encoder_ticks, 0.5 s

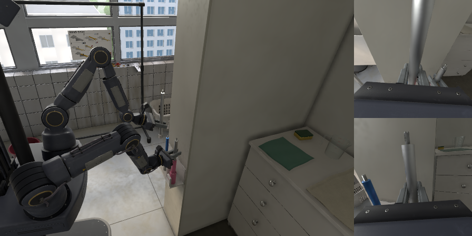R joints -27 92 -6 73 4 -62 -14, 649 154 837, 90 42 -9, 42 -91 0, 19. L joints 7 39 -3 121 0 -50 -20, 584 249 962, 92 4 -38, 4 -100 0, 19. Torso joints 545. Base. Camera 344 -795 1715, 24 80 -55, 97 -24 7
1743,3098,1985,2878,2096,1342,1887,19,2129,2495,2016,3422,2049,1479,1826,19,545,0,0,2048

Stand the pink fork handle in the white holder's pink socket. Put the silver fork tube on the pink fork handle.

1754,3145,1981,2836,2088,1338,1892,9,2008,2513,2036,3415,2190,1468,1764,11,545,0,0,2048
